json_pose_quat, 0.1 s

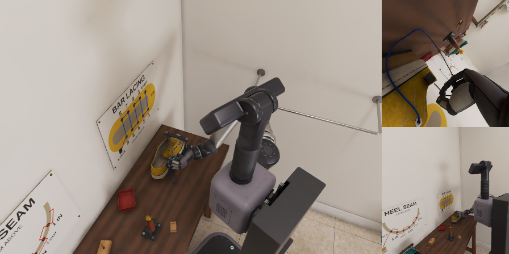R 414 -6 128, 85 53 -6, -53 85 -4, 0, tips 16 33 91, 16 43 92, 5 38 53, -8 36 47. Base. Camera -161 426 1098, 48 -49 -73, -71 -71 0
{"arm": {"position": [0.414, -0.006, 0.128], "rotation": [0.664, -0.211, 0.695, 0.176], "gripper": 0.000, "thumb": [0.016, 0.033, 0.091], "index": [0.016, 0.043, 0.092], "middle": [0.005, 0.038, 0.053], "ring": [-0.008, 0.036, 0.047]}, "base": [0.000, 0.000, 0.000]}

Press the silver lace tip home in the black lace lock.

{"arm": {"position": [0.414, -0.006, 0.126], "rotation": [0.644, -0.217, 0.714, 0.168], "thumb": [0.019, 0.056, 0.072], "index": [0.021, 0.022, 0.072]}}
